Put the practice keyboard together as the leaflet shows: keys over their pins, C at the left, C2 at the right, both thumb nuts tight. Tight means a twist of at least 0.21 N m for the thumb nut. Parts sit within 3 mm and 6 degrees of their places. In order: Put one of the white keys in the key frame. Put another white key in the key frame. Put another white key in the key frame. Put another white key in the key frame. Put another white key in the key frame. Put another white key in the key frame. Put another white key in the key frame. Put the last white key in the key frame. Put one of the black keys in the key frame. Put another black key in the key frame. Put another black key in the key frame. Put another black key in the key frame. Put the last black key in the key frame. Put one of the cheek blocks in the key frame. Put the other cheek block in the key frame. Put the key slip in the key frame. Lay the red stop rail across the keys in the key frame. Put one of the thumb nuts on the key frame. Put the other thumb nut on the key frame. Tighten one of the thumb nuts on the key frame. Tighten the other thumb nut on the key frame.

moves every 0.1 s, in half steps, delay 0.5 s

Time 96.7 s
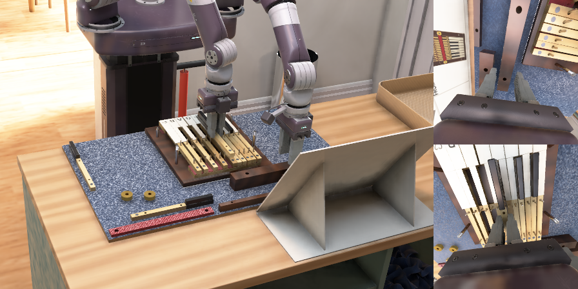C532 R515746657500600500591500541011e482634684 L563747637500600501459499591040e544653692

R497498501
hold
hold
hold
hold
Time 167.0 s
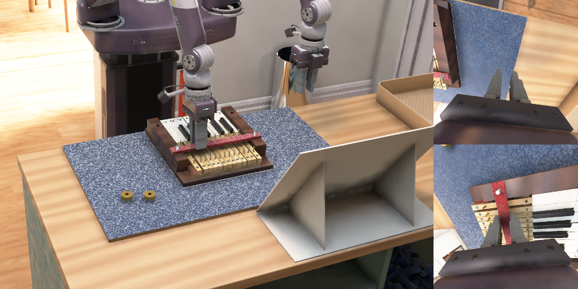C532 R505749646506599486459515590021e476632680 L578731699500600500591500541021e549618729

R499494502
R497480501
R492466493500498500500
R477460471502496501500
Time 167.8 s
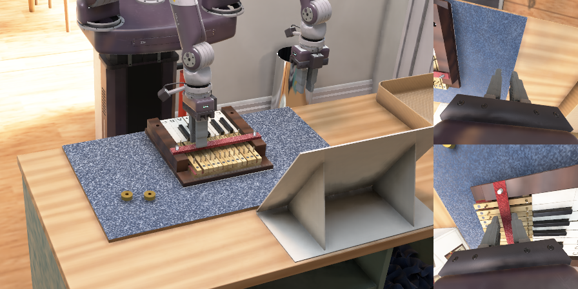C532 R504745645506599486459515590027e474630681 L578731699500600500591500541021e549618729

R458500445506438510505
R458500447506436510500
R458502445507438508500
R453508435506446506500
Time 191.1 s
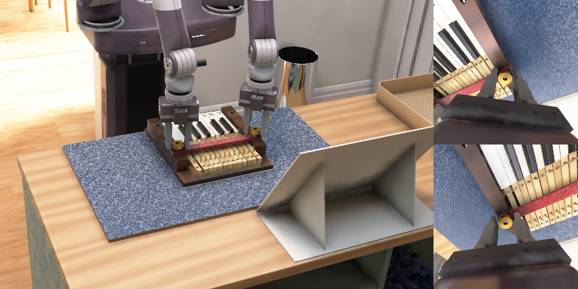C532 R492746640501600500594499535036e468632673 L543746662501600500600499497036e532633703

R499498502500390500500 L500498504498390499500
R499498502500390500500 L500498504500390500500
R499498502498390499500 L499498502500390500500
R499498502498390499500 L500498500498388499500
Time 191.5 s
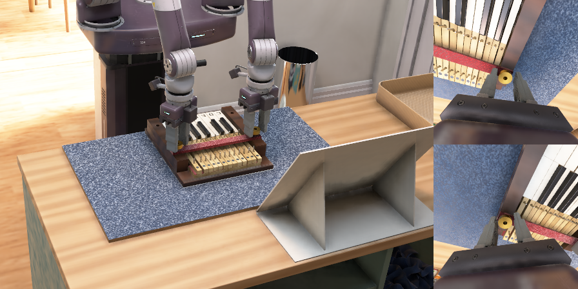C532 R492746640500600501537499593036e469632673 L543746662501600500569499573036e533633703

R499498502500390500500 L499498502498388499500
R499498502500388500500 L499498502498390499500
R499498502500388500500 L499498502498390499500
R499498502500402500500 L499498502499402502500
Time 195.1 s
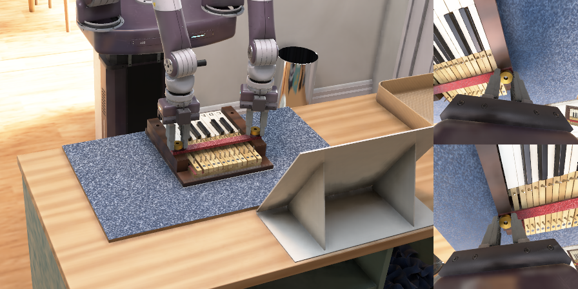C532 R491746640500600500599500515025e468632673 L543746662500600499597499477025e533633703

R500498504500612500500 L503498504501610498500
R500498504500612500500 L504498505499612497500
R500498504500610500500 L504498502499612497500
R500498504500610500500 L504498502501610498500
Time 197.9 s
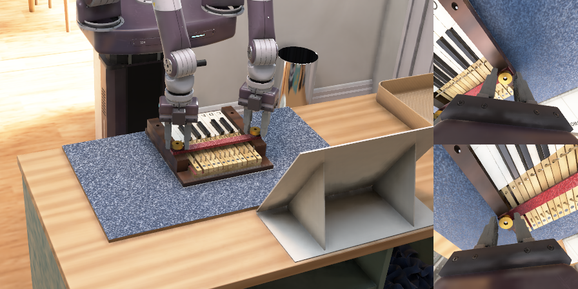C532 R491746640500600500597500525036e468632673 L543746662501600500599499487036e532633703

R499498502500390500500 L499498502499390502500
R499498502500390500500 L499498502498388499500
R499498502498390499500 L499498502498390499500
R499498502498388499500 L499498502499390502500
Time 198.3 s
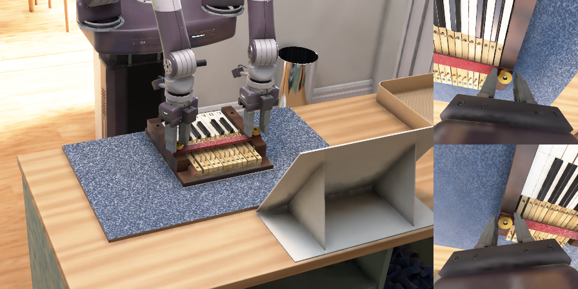C532 R491747640500600501546499589036e468632673 L543746662501600500576499565036e532633703

R499498502499388502500 L499498502499388502500
R501498503499390502500 L499498502498388499500
R501498503498390499500 L499498502498390499500
R499498502498390499500 L499498502500390500500
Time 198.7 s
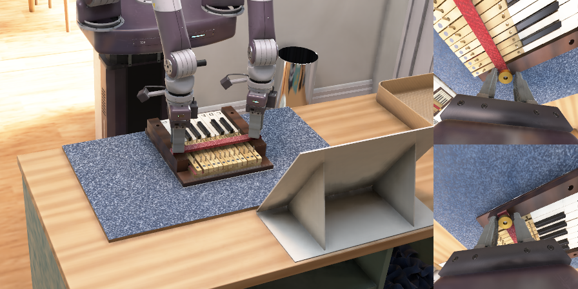C532 R491747640500600501465499594036e468632673 L543746662501600500503500600036e532633703

R497498501500402500500 L499498502500402500500
R499498502500422500500 L499498502498422499500
R499498502500452500500 L499500502498452499500
R499498502500480500500 L499498502500482500500
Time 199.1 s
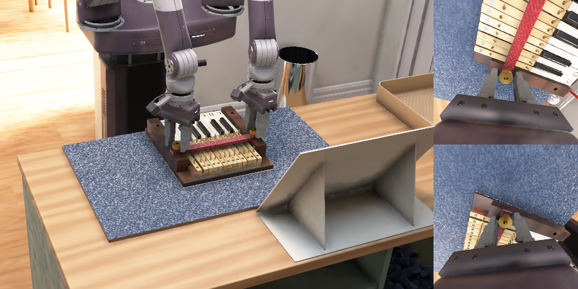C532 R492747640500600500404500527036e469632673 L543746662500600500420500561036e533633703

hold
L501498503500500500500
R499498502500502500464 L501500503500500500464
L499498502
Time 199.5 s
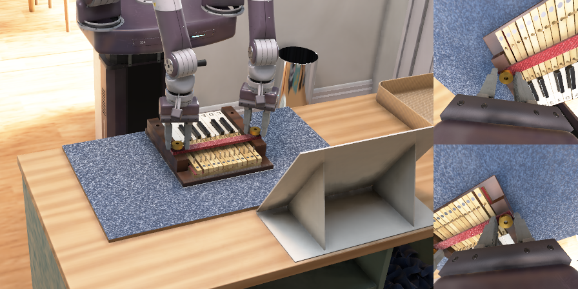C532 R491747640500600500402500479036e469632673 L543746662501600499401501517036e533633703

hold
hold
hold
R499498502500516500500 L500498500498516499500
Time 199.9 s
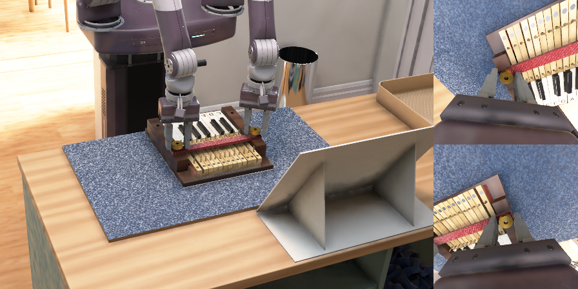C532 R491746640500600500403500477028e469632673 L543746662500600500401500515027e533633703

R499498502500540500500 L500498500498540499500
R499498502500570500500 L500498500500570500500
R499498502500594500500 L500498500500594500500
R499498502500606500500 L500498500500608500500
R499498502500610500500 L500498500500612500500
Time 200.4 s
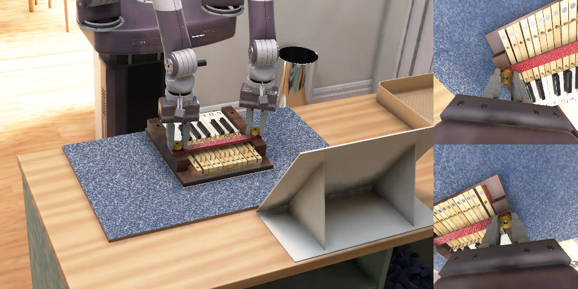C532 R491746640500600500401500486026e469632673 L543746663500600500403500524025e533633703

R499498502500612500500 L499498502500610500500
R499498502500610500500 L499498502500610500500
R498498504500610500500 L499498502500610500500
R498500504500612500500 L498498504501612498500
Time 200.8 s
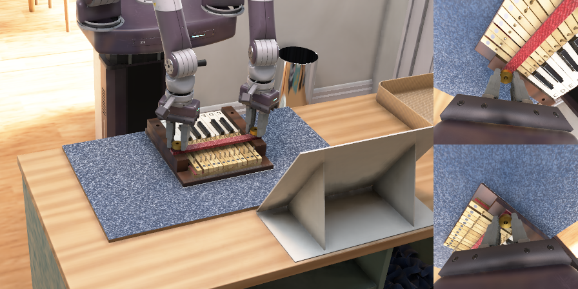C532 R492747640500600500411500545026e469632673 L543746662500600500434500575025e533633703

R498500504500612500500 L498498504501612498500
R498500504500610500500 L498498504503610499500
R498500504500610500500 L498498504503610499500
R498498504500612500500 L500498504503612499500
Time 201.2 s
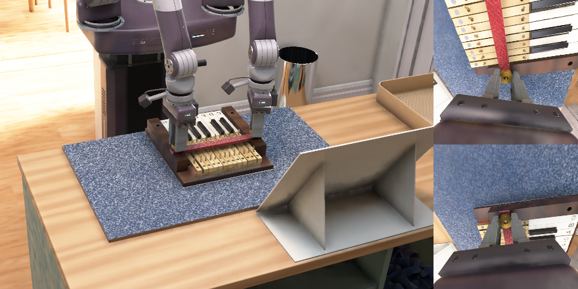C532 R492747640500600500474500597025e469632673 L543746662501600500512500599025e533633703

R498498504500612500500 L500498504503612499500
R500498504500610500500 L500498504501610498500
R500498504500610500500 L502498505501610498500
R500498504500612500500 L502498505501612498500
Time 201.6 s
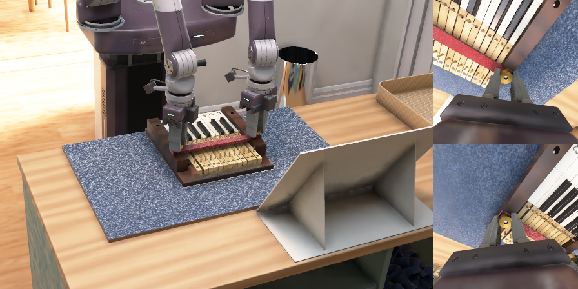C532 R492747640500600500555500584025e469632673 L543746662501600499582500558025e533633703

R500498504500612500500 L502498505501612498500
R500500504500610500500 L502498505501612498500
R500500504500610500500 L502498505501610498500
R500500504500612500500 L504498505501610498500
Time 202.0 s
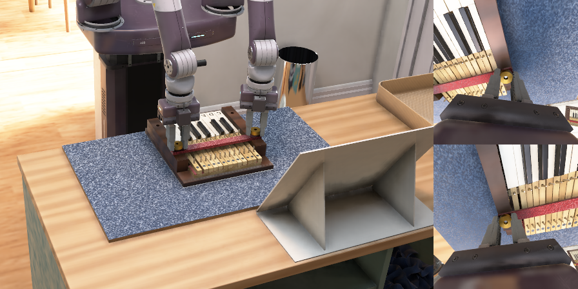C532 R492747640500600500599500515025e468632673 L543746662500600499597499477025e533633703

R500500504500612500500 L504498505501610498500
R500500504500610500500 L504498505501612498500
R500500504500610500500 L504498502499612497500
R500498504500612500500 L504498502499610497500
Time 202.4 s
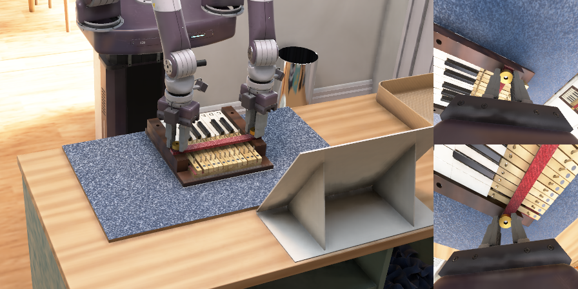C532 R491747640500600500577500437025e468632673 L542746662500600499548499412025e533633703

R501498503500598500500 L504498502499598497500
R501498503500576500511 L503498502499578497511
R501498503500548500500 L503498502499550497500
R501498503500520500500
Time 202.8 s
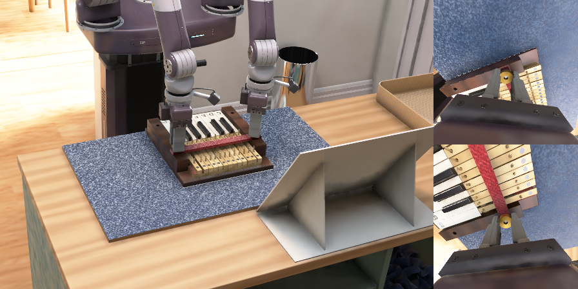C532 R491747640500600500494500400025e469632673 L542746662500600499457499410025e533633703

R501498503500488500500 L500498500500488500500
R499498502498460499500 L500498500500458500500
R499498502498430499500 L499498502500430500500
R499498502500406500500e501500498 L499498502498406499500e497506505
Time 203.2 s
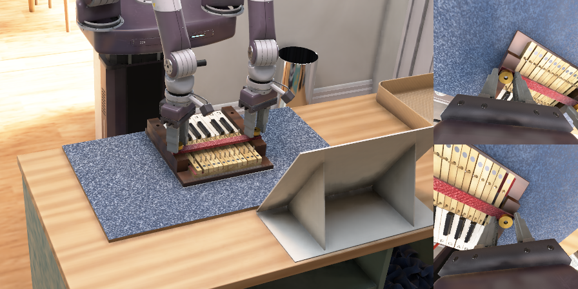C532 R492747640500600500447500415036e469632673 L543746662500600499419500441036e533633703

R499498502500392500500 L499498502498392499500
R499500502500390500500 L499498502500390500500
R499498502500388500500 L499498502500390500500
R499498502500388500500 L499498502500388500500
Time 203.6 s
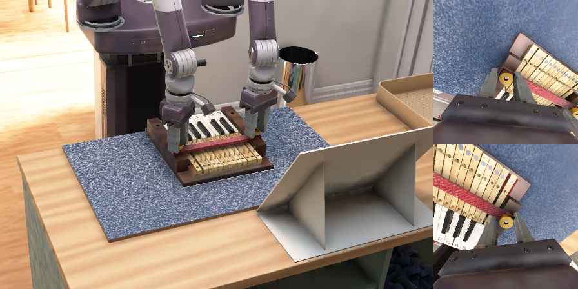C532 R492747640500600499474500403036e469632673 L543746662500600500440500420036e533633703

R499498502500390500500 L499498502500388500500
R499500502500390500500 L499498502498390499500
R499500502500388500500 L499498502498390499500
R499498502500390500500 L499498502499388502500
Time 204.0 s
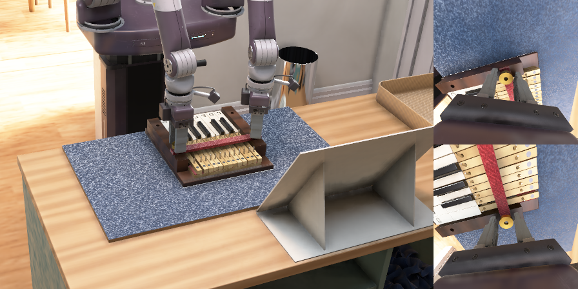C532 R492747640501600500553500415036e469632673 L543746662501600499517499401036e533633704

R499498502500390500500 L499498502499388502500
R499498502500388500500 L499498502500390500500
R499498502500388500500 L499498502500390500500
R499498502500390500500 L499500502498390499500
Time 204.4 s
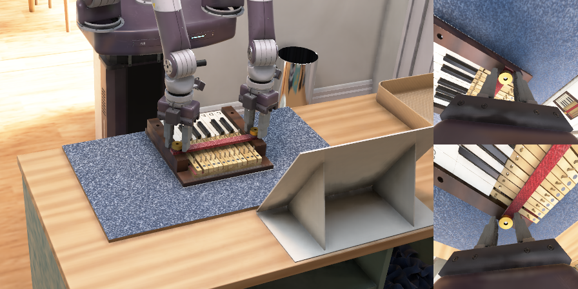C532 R492747640501600500600499494036e468632673 L543746662501600499590498457036e532633704

R499498502498390499500 L501498503498390499500
R499498502498390499500 L499498502500388500500
R498498504499390502500 L499498502499388502500
R499498502499388502500 L499498502497390501500
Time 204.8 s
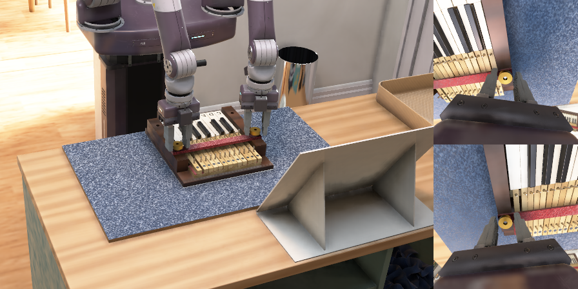C532 R492747640501600501578499562036e468632672 L543746662501600500596499528036e532633703

R499498502500388500500 L499498502498390499500
R499498502500390500500 L499498502500390500500
R499500502500390500500 L499498502500390500500
R499500502498390499500 L499498502498388499500
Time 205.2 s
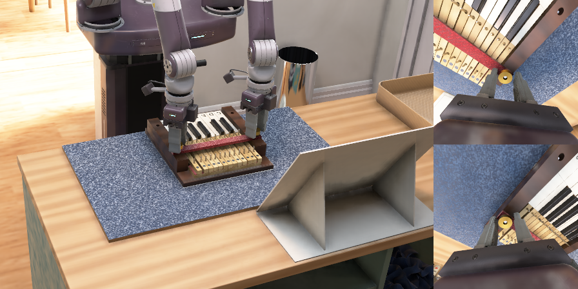C532 R491747640500600501507499600036e469632673 L543746662501600500543500590036e533634703

R499498502498390499500 L499500502498388499500
R499496502500388500500 L498498504498390499500
R499498502500402500500 L498498504498402499500
R499498502500424500500 L499498502500422500500
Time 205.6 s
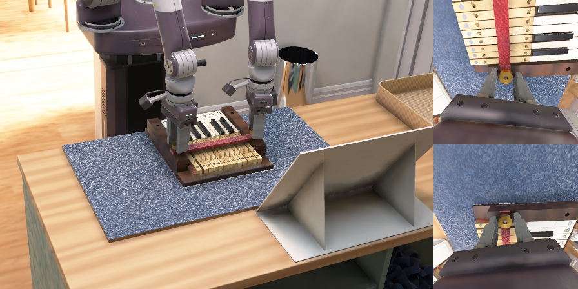C532 R491747640500600501430499571036e469632673 L543746662501600500462500592036e533634703

R499498502500452500500 L499498502500452500500
R499498502500480500500 L499498502500480500500
hold
hold
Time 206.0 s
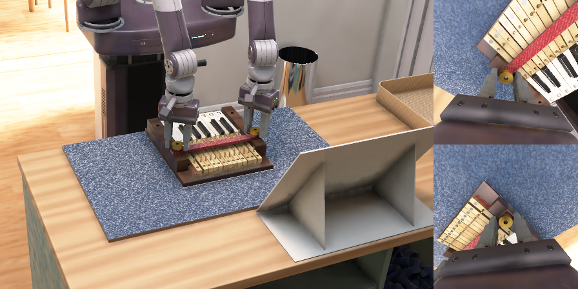C532 R492747640500600500400500499036e469632673 L543746662501600500407501537036e532633704

R499498502498500499464 L499498502498502499464
hold
R501498503500500500500 L501498503500500500500
hold
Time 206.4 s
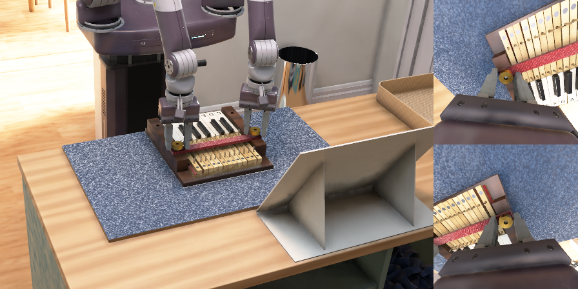C532 R491747640500600500403500477036e469632673 L543746662501600500401501515036e533633703

hold
R499498502500516500500 L500498500500516500500
R499498502500542500500 L500498500500542500500
R499498502500570500500 L500498500500570500500
